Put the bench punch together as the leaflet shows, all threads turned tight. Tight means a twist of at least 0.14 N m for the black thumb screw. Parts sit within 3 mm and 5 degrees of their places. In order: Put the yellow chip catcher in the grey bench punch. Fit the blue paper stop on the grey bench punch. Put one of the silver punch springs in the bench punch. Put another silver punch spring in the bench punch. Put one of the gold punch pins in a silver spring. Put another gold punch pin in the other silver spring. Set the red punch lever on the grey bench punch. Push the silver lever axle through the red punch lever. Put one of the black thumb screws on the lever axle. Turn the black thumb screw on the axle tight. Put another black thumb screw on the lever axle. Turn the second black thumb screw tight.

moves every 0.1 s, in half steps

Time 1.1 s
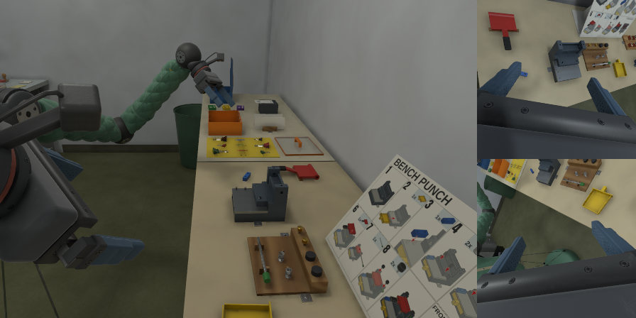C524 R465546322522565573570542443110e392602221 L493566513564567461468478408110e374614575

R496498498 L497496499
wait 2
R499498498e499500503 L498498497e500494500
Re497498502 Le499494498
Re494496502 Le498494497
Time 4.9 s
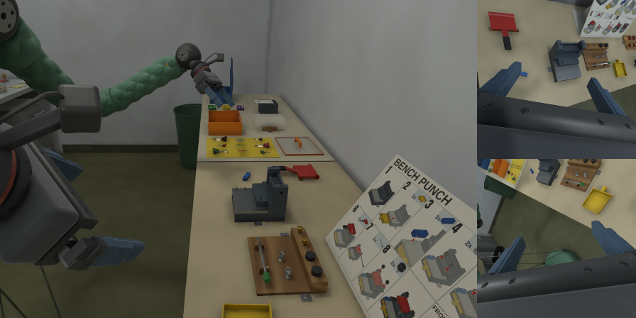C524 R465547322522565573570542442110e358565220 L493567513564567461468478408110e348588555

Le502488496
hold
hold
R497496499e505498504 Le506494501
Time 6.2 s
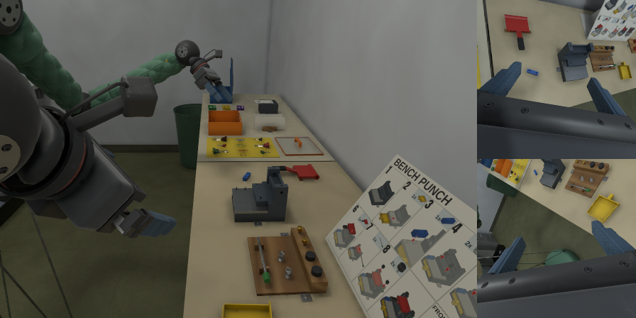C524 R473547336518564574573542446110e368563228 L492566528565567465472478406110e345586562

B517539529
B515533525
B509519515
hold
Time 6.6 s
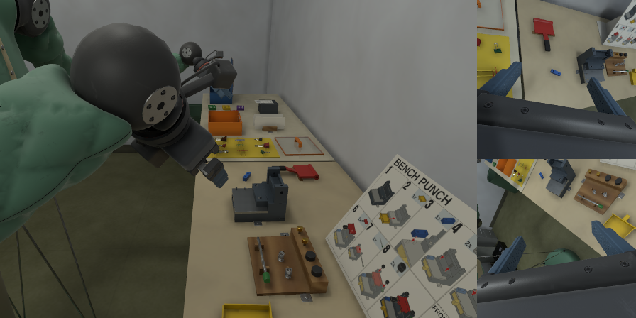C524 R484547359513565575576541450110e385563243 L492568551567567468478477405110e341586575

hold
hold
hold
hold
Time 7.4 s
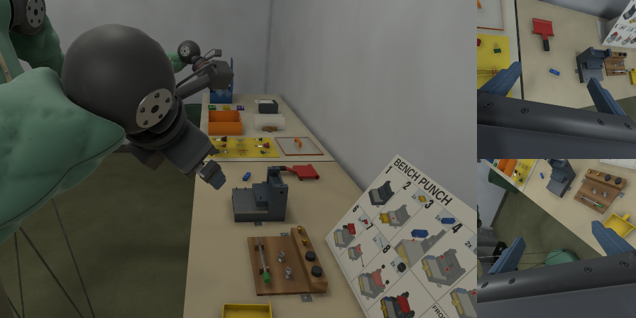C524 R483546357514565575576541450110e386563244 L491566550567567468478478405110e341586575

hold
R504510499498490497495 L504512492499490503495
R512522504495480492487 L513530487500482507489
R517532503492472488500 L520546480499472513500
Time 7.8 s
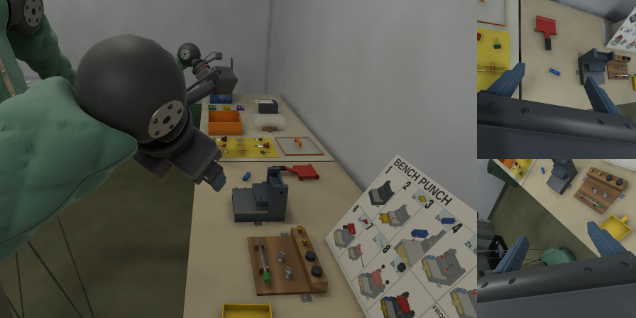C524 R485550357509566575582537457097e388564245 L492570547567569474486477404099e342587574

R518536502491468487492 L521550477500468514494
R517538501490464485500 L520552475500466514500
R517538501489464483493 L517550475500466514494
R516536499490466485500 L517548475499466513500
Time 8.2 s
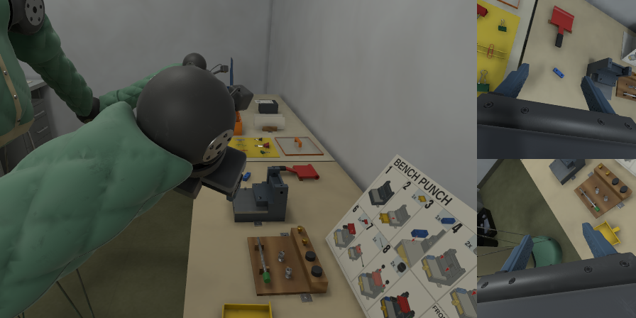C524 R489558358498571571594526477082e395567250 L497582542564576490513476404087e348591570

R516536499490466485492 L517548475499466513495
R517538501490464485500 L517550475498466516500
R519538500490464485493 L516548477498466516494e556536458
R519536500490466485500 L516548477500466514500e556536454
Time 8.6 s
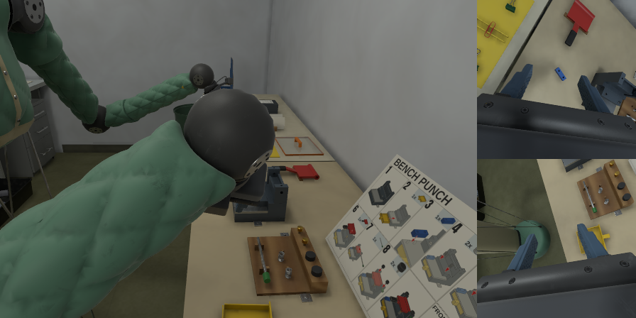C524 R493567358488576564599514501067e402568254 L501593538556583504539478410076e356598563

R519536500489466483492 L515548476500466514494e556534451
R519536500489466483500 L514546474500466514500e555520466
R521538498490464485494 L514548474500466514494e556498494
R519538500490464485500 L515546476500466514500e556476520
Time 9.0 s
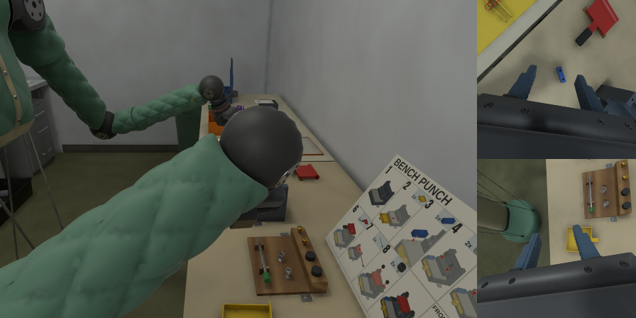C524 R498575358482582554597505525053e409568258 L505604532545588517562484423064e366602557

R521538498490464485495 L515548476498466516494e561468527
R522538500490466485500 L514548474497466514500e564472520
R522538500490466485500 L514548474499466513494e565476512
R521538498490466485500 L513548472500468514500e568476505
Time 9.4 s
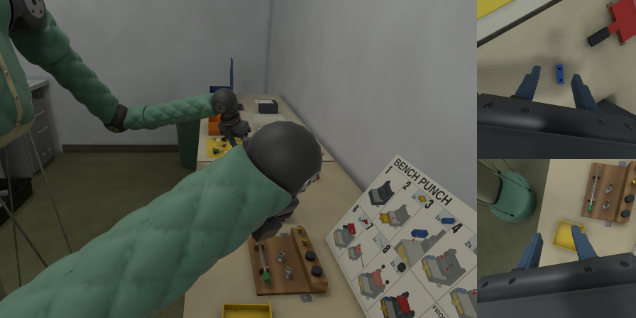C524 R503584358479588543587497549048e415568262 L508615527530592526580490441052e377596562

R522538497489466483500 L513548472498468516495e571478499
R523538499489466483500 L513546472497468514500e568486491
R523538499490464485497 L512542475498472511497e561492484
R522536497490464485500 L510532482498478508500e548496483
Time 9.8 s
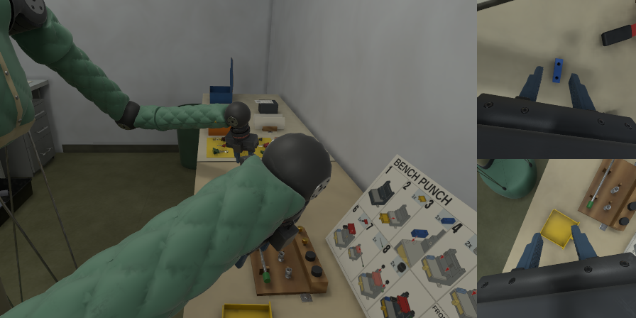C524 R509593357479593531571493570045e420567266 L511625522515594530592498460044e389592561

R522536497490464485500 L506522484499484506500e539498484
R522536500490466485500 L502508492499492503500
R523534499492466484500
R523534499491466482500 L497496499
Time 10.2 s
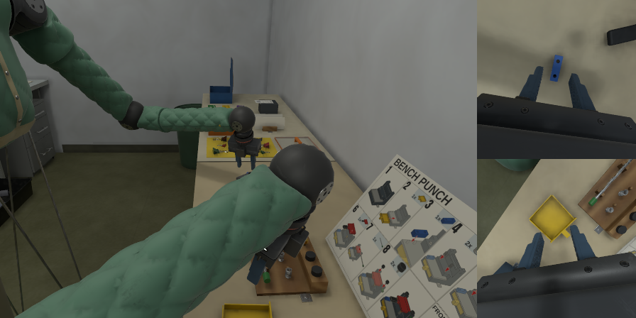C524 R514601357483597519550492586045e424566269 L512627520511595530594500465044e393591560

R524536496489466483500
R525534498490466485500
R526536500490464485500
R524538501490464485500
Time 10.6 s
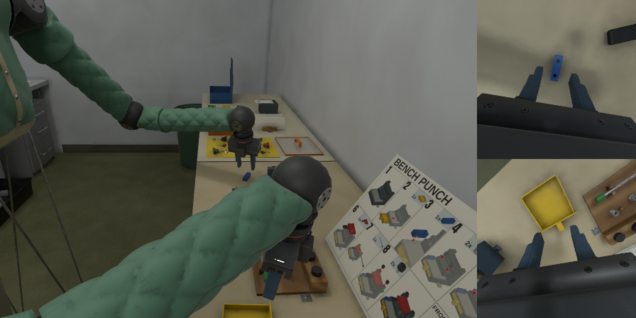C524 R519609357490599508525495597045e428564271 L512627520512595530594500465044e393592560

R524538501490466485500
R523540499492468484500e513506520
R522544497493470486500e510510519
R513546498495480492500e508512519
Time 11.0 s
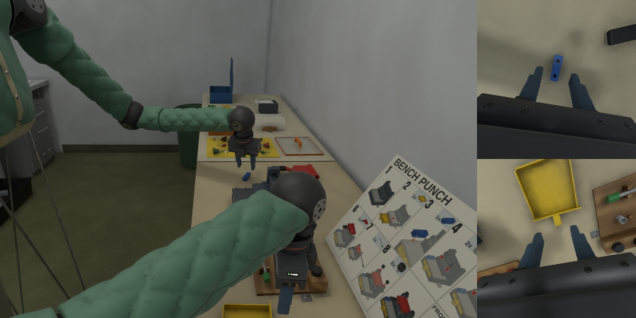C524 R525618357499600501503499600045e430565273 L512627520512595530594500465044e393591560

R506542498497490495500e505514518
R500526500
R499508498
hold
hold
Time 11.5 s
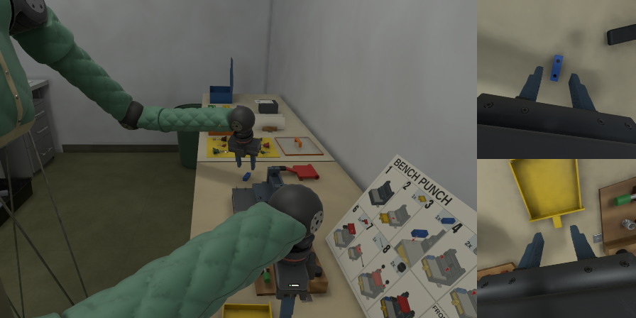C524 R525623357500600500500500600045e429566274 L512627520512595530594500465044e393591560

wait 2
R497494499 L499494498
L497494499
R497494499 L497494499
hold
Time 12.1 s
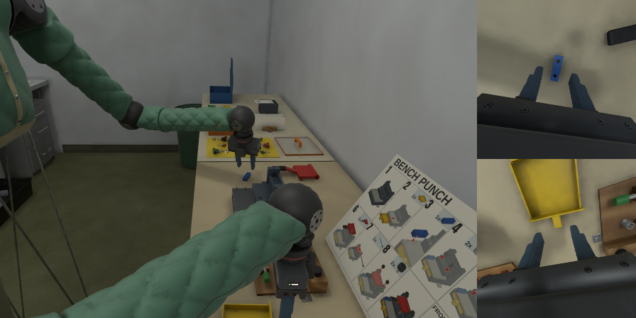C524 R525623357500600500500500600045e429566274 L512627520512595530594500465044e393591560

hold
hold
R500524500500500500494
R500548500500498500491
R498556501
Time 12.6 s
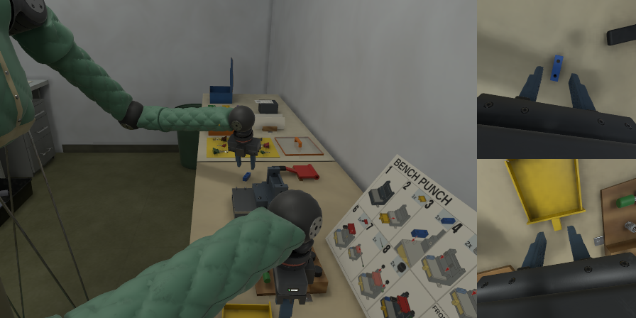C524 R525628358500600500500500600036e429568275 L512627520512595530594500465044e393591560

R499550498
R499540498
R499532498
R497518499
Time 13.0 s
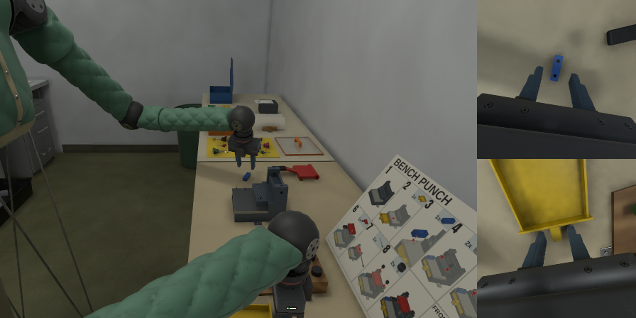C524 R525637358500600500500500600036e428570277 L512627520512595530594500465044e393591560

hold
hold
R499496498500500500464
hold
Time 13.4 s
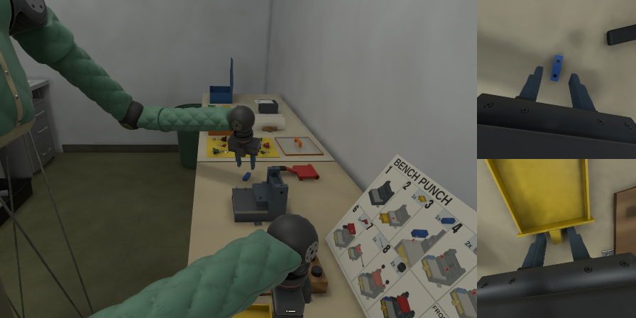C524 R525638358500600500500500600030e428571277 L512627520512595530594500465044e393591560

hold
hold
hold
hold
R497470499502504499500
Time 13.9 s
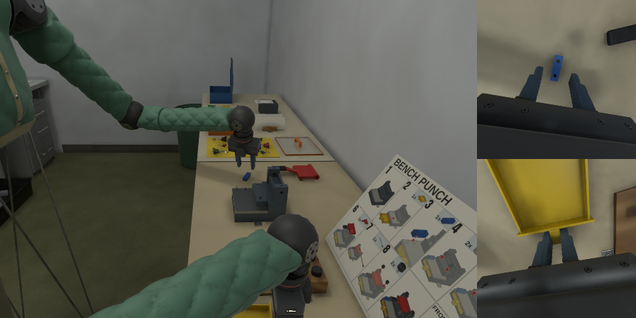C524 R525638358500600500500500600015e428570277 L512627520512595530594500465044e393591560

R495446503502508499500e507496503
R493440514504520499500
R485456524506530501500
R485468532506538501500
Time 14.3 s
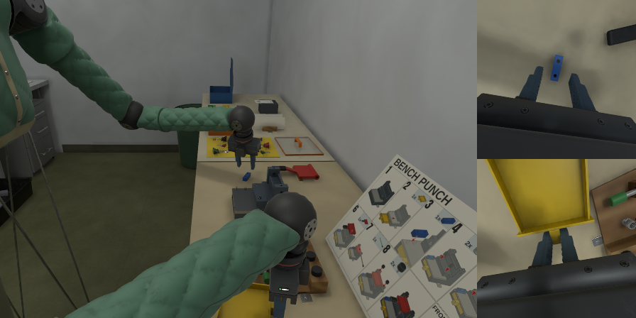C524 R524627361500600503516497599015e428570276 L512627520512595530594500465044e393591560

R484478534507538500500
R481486537507540500500
R481490537507538500500
R480492539507538500500
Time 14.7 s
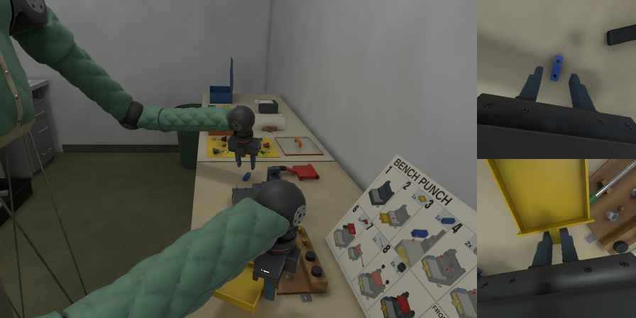C524 R520625370502600508543492590015e427574279 L512627520512595530594500465044e393591560

R482492538508538502500e493532529
R481494537508538502500
R481494537507538500500
R483494535507538500500
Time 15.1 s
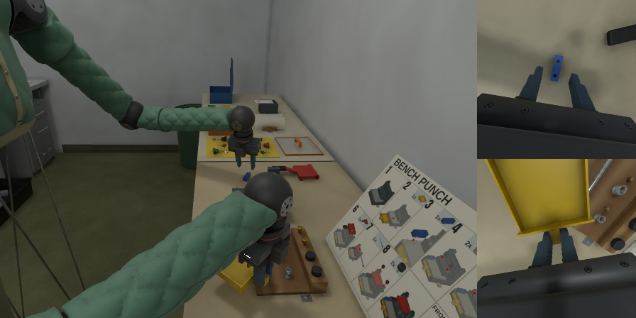C524 R517624378504599512566488574015e424580283 L512627520512595530594500465044e393591560

R483494535507538500500
R481494537507538500500
R483494535507538500500e490534533
R483494535507538500500e490536535
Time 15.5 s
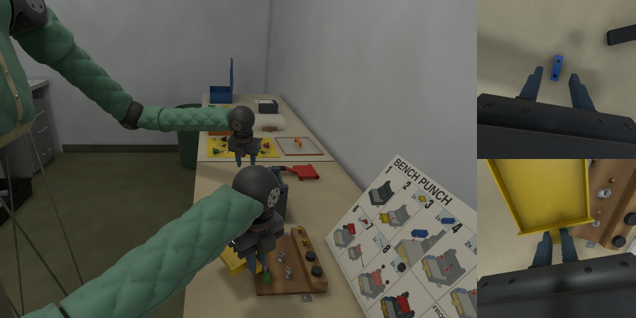C524 R514624386508598516585485551015e421586288 L512627520512595530594500465044e393591560

R483496535507538500500e490534535
R484494537507538500500e490530535
R481494537507538500500e489530538
R482492538507538500500
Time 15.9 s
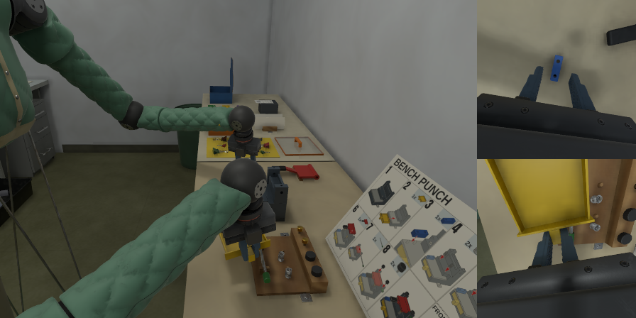C524 R511623394512598518595484525015e418593294 L512627520512595530594500465044e393591560

R480494539507540500500
R482494538507538500500
R481494537507538500500
R482494538507540500500e484534549
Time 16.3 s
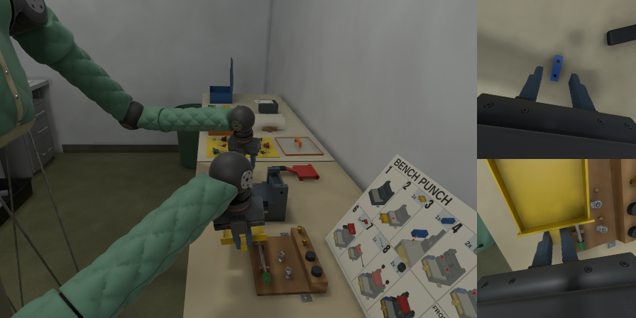C524 R507622402517597519599483496015e415599301 L512627520512595530594500465044e393591560

R482494538507538500500e484534551
R481494537507538500500e491524542
R483494535506538498500e509504521
R483494535507538500500e514496515
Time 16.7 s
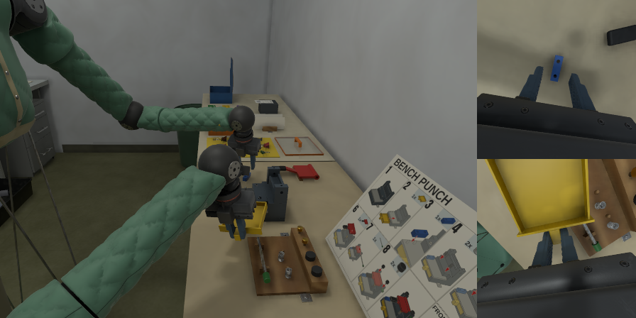C524 R504622410522596517593484468015e412604308 L512627521512595530594500465044e393591560

R484492534507538500500e519492511
R483494533507538500500e517494515
R482494534507538500500e524490511
R482492534507538500500e532482505
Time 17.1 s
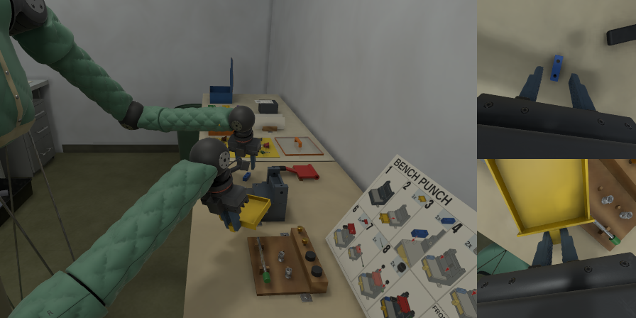C524 R501621418527595515581486443015e415603310 L512627520512595530594500465044e393591560

R483492533507538500500e527486511
R482494534508538502500e525488517
R481494537508538502500e533482514
R482494534507538500500e540476510
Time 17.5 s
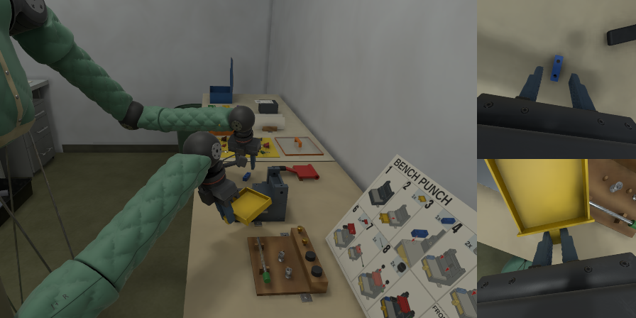C524 R497620425530595512562490422015e421599311 L512627520512595530594500465044e393591560

R483492535507540500500e544472512
R480494535507538500500e543472515
R480494535507538500500e545470518
R481496537507538500500e545470521
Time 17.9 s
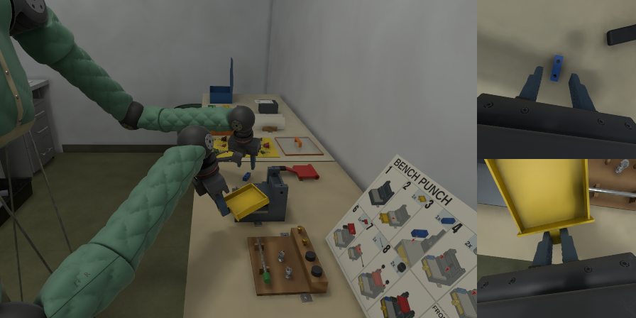C524 R494620433533594508538495407015e429594313 L512627520512595530594500465044e393591560

R483496535507538500500e545470525
R484502530507534500500e535476525
R487506523507532500500e527482523
R488508515506524501500e519488518
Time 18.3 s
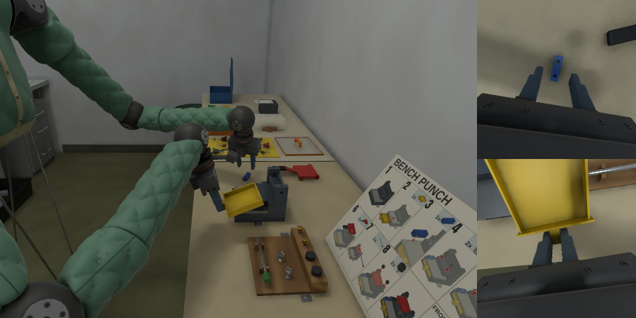C524 R491621439534594504514499401015e437589317 L512627520512595530594500465044e393591560

R491506511503518501500e515492516
Re509496511
hold
hold
hold
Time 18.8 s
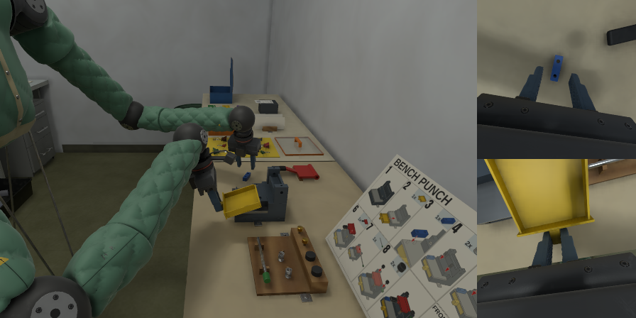C524 R491622440534594503509500400015e438588318 L512627520512595530594500465044e393591560

R479506516e521482510
R458516535501502502500e543462517
R440524551501504509500e541470537
R432530557500504519500e513504556
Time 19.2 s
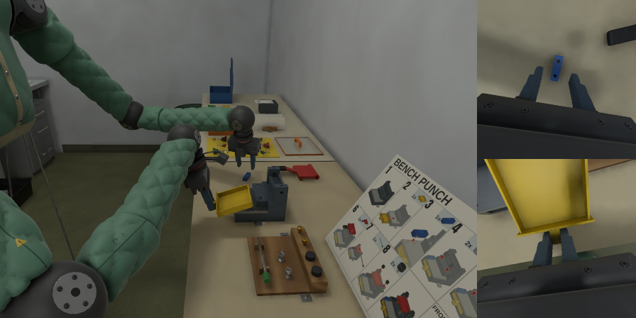C524 R484625447532595503507500400015e444583322 L512627520512595530594500465044e393591560

R426530558499506527500
R430526553498508530500
R441524548498508530500
R457524547500506526500
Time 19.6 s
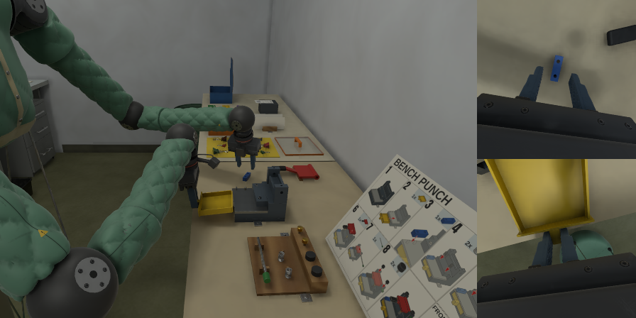C524 R470632459512599500502500400015e442589335 L512627521512595530594500465044e393591560

R483520540501504516500
R507514529
R510508515
hold
